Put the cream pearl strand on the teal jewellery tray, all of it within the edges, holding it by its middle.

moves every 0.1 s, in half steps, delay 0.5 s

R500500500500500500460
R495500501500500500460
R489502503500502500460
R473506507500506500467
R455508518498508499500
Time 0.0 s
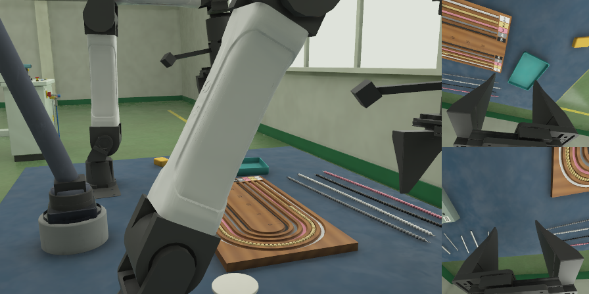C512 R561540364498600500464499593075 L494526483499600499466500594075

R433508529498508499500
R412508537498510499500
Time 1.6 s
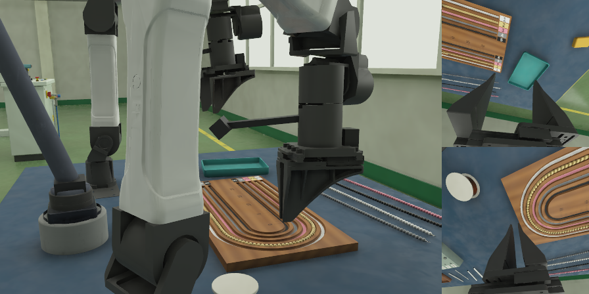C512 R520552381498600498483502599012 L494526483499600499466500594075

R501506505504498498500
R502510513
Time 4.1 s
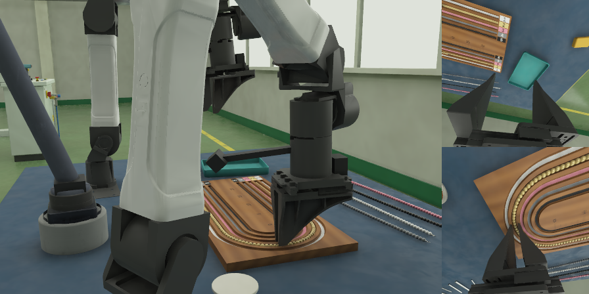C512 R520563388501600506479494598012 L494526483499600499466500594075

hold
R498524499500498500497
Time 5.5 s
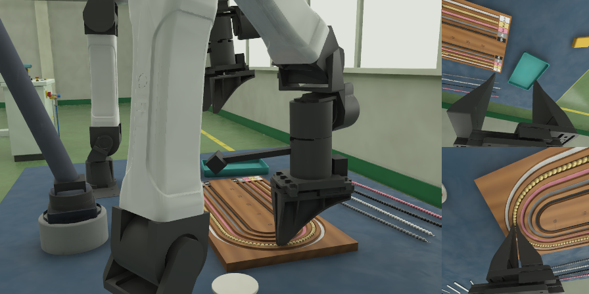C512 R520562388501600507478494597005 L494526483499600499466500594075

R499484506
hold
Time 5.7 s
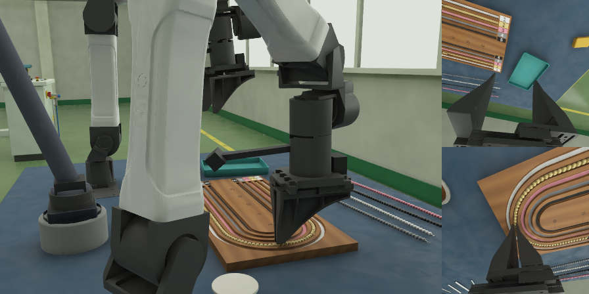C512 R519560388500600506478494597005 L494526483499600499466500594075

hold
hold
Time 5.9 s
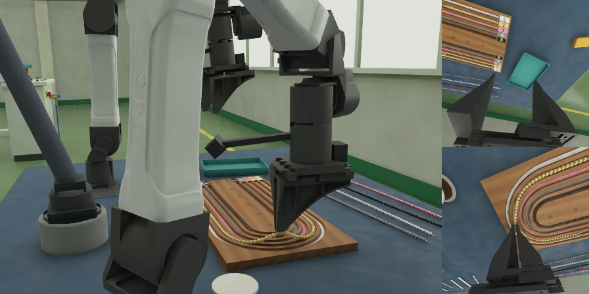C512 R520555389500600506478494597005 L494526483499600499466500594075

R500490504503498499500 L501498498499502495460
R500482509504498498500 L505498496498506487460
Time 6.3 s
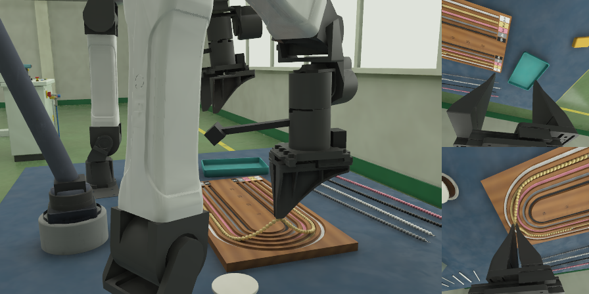C512 R519553390500600506478494597004 L494526483499600499466500594075

R501440535514490492500 L521486480490520469500
R501428547515490490500 L526486475488524461466
R500420557519488488500 L529484466485530454500
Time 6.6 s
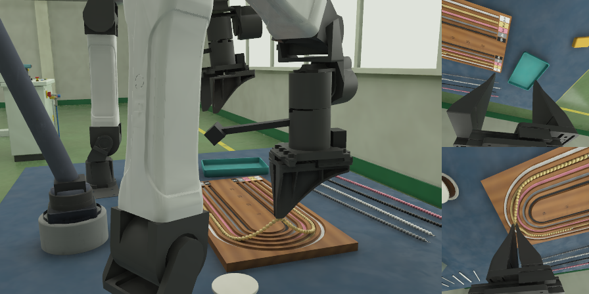C512 R519553390500600507478494597004 L494526483501600499466501594075

R499414566520486486500 L533482459483532449500
R499412575521486487500 L536480449482536443500
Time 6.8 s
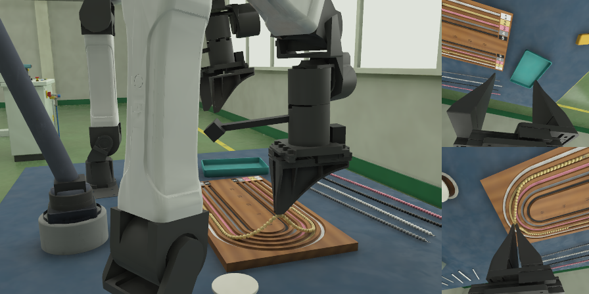C512 R520549392502600509476491597004 L496526482508600497470505595066

R499410582521486487500 L536480440482538439500
R499416587520486489500 L535482435481540436500
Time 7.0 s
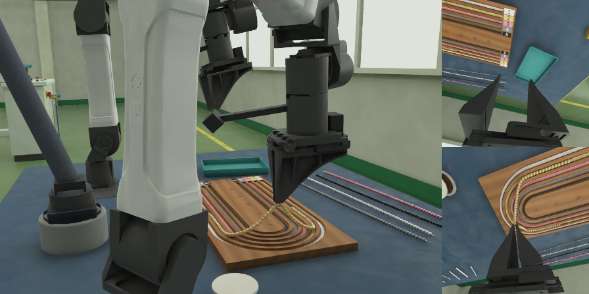C512 R520544396504599513473488595004 L498525480519598493477511597032

R498418589519486488500 L535484430480540434500
R500426585519486488500 L533488429480540431500
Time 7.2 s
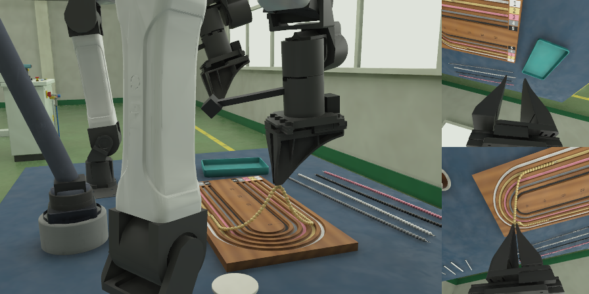C512 R520537401508598519468484594004 L501523477532594486489519598032

R499434578516486488500 L531492426480542431500
R497448565515488490500 L524496426479540433500
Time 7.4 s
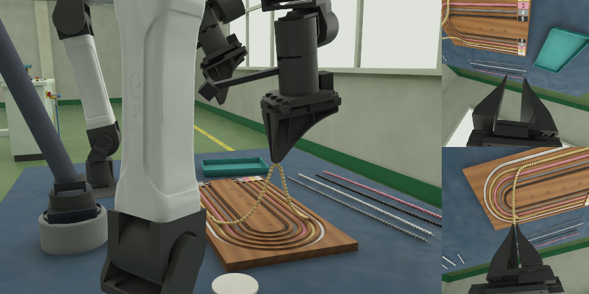C512 R520531406510596524465481592004 L503522474542588479499524597032

R497458554512490491500 L517498427479540435500
R495470536508494493500 L509498432482538439500
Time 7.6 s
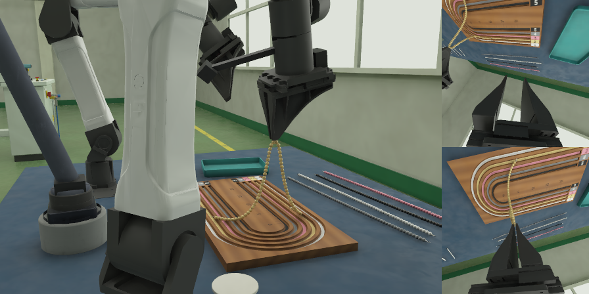C512 R520524413513594531460477589004 L507521468555577469515528595032

R497480526506496497500 L504498436483536442500
R498490515504496498500 L501498445485534445500
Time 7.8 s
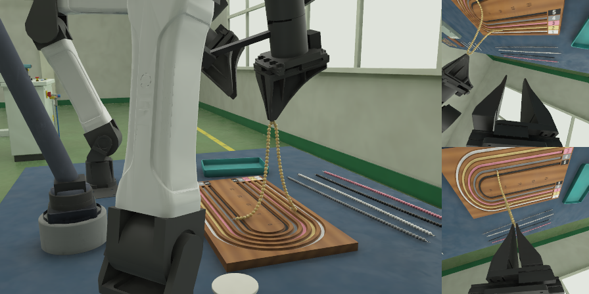C512 R520518421515592536456473586004 L510520462566562457532528590032

L496498454485530450500
L496498463487526458500
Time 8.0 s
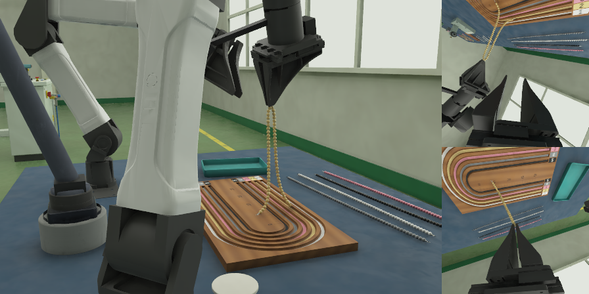C512 R520513426516590541452471583004 L513519456571545446548526584032

L495504469489522466500
L495506476493516475500
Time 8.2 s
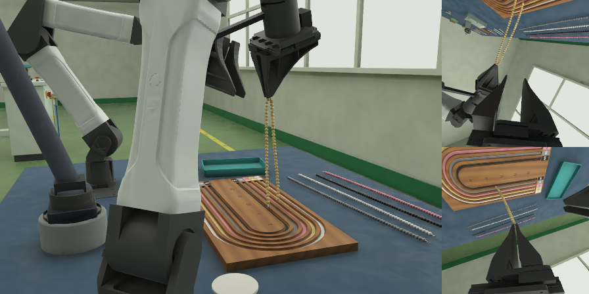C512 R520511429517588544450470581004 L514519450571529436561520577032

L496508484496512484500
hold
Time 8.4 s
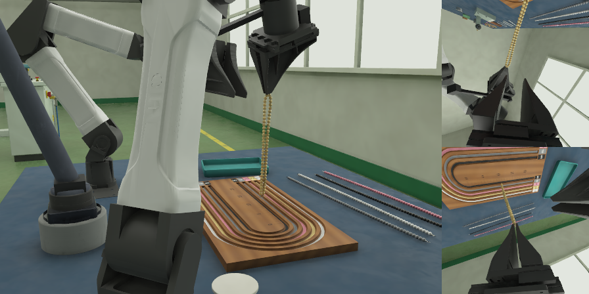C512 R520510430517588545449469581004 L514519446568515428571513570032

hold
hold
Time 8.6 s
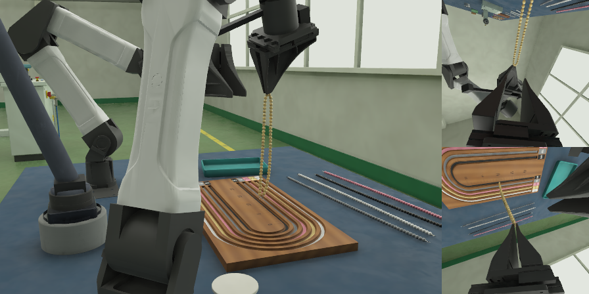C512 R520510430517588545449469581004 L514518442563501422578505563032

hold
hold
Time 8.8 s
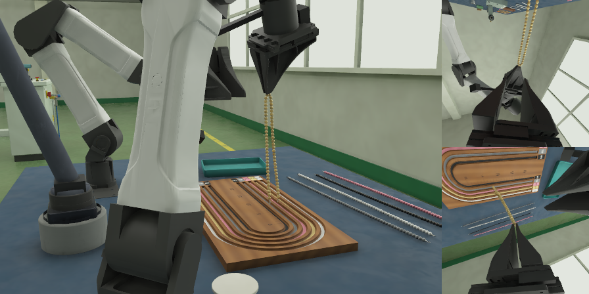C512 R520510430517588545449469581004 L514518441560497420580502560032

hold
hold
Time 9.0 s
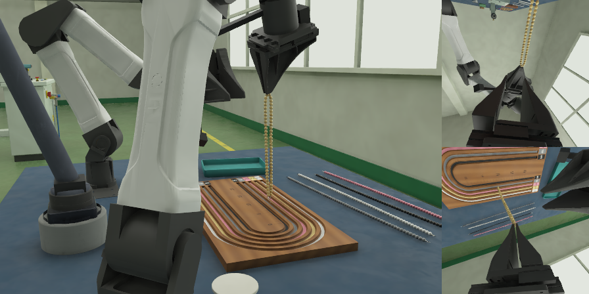C512 R520510430517588545449469581004 L514518441559495419581500559032

L500508496
L505512491
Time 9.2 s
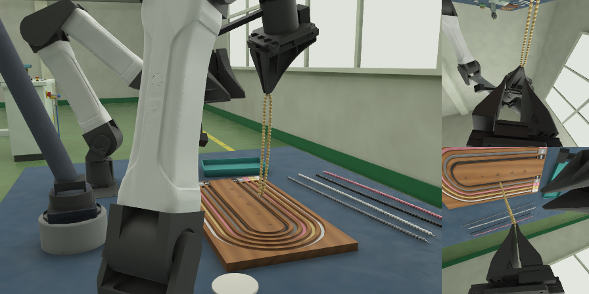C512 R520510430517588545449469581004 L514518441559495419581500559032

L513520489
L524524486
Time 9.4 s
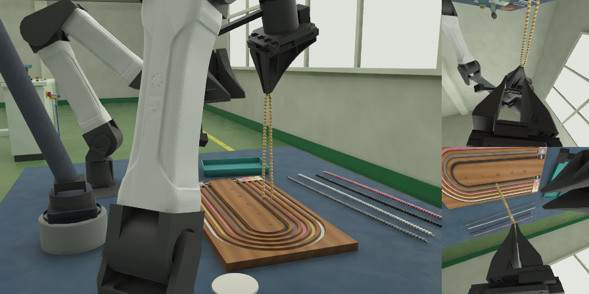C512 R520510430517588545449469581004 L514518441559495419581500559032

L535528479
L542526471
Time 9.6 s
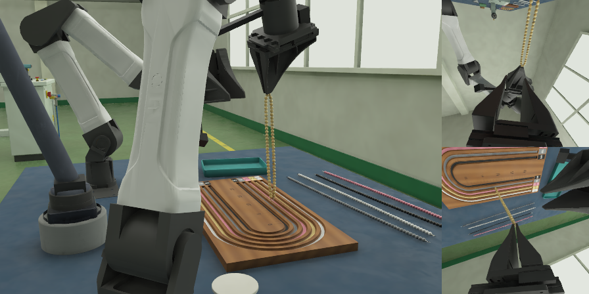C512 R520510430517588545449469581004 L514518441559495419581500559032

L543516465
L542506462
